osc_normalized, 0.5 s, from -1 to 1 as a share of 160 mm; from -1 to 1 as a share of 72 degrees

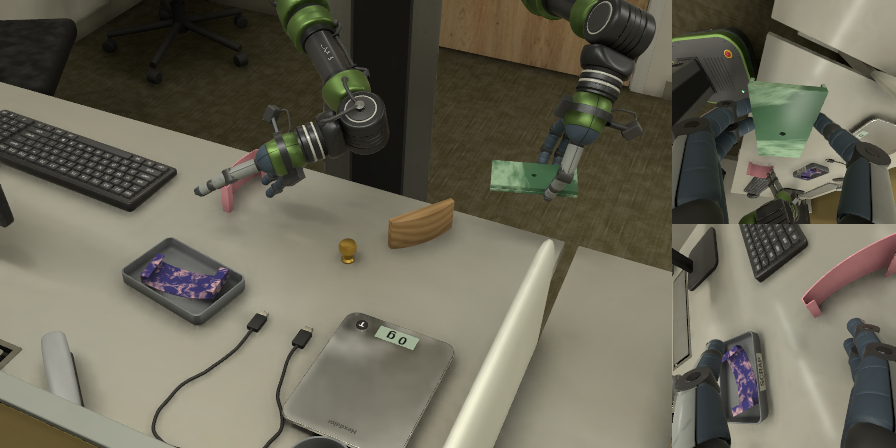R 466 -244 93, -23 -69 -69, -65 63 -42, 126, tips 0 -75 145, 12 74 147, -12 74 147. L 518 239 154, -6 -27 -96, 98 -18 -1, 59, tips 0 39 145, 12 -38 146, -12 -38 146. Base. Camera 1580 -72 907, -78 -1 -62, -1 100 0

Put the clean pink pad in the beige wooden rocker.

[-0.460, 0.132, -0.150, -0.099, 0.364, 0.111, -1.00, 0.000, 0.000, 0.000, 0.000, 0.000, 0.000, 0.000, 0.000, 0.000, 0.000, 0.000, 0.000, 0.000, 0.000, 0.000, 0.30, 0.000, 0.000, 0.000, 0.000, 0.000, 0.000, 0.000, 0.000, 0.000, 0.000, 0.000, 0.000]
